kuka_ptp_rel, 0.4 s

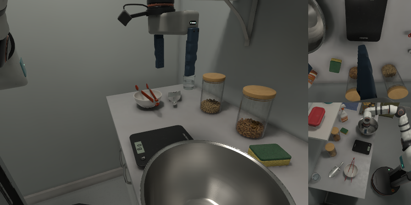R joints -21 139 79 -39 77 173, 431 -334 301, 0 0 -100, 0 100 0, 96. Torso joints 857. Camera 159 -681 390, 52 74 -42, 81 -59 -3

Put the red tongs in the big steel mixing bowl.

PTP_REL {A1 3.02, A2 -3.30, A3 4.33, A4 -2.79, A5 -2.80, A6 -0.24}
